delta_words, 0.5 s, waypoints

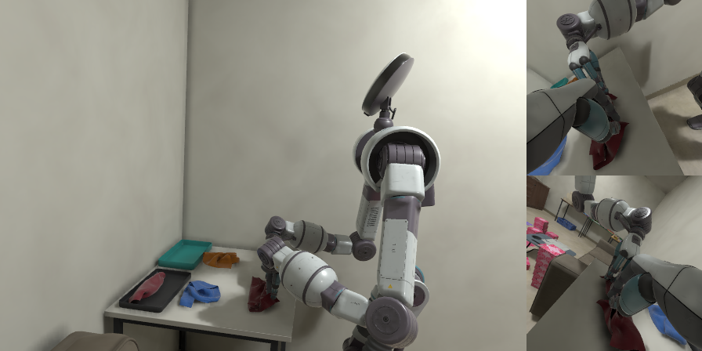R 76 640 1431, -5 93 -37, -15 -37 -92, 0, tips 21 54 151, 30 67 154, 6 64 152. L 78 654 1311, 0 100 4, 2 4 -100, 0, tips 22 -51 151, 30 -70 153, 6 -72 153. Base. Camera 704, 1 14 99, 100 -6 0

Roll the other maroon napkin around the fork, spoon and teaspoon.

R left 25 up 10 away 6 tipaway 4 tipright 1t502511496i499490496m500499500 L left 31 up 15 near 5t501490497i499507497m500502499 B500500500
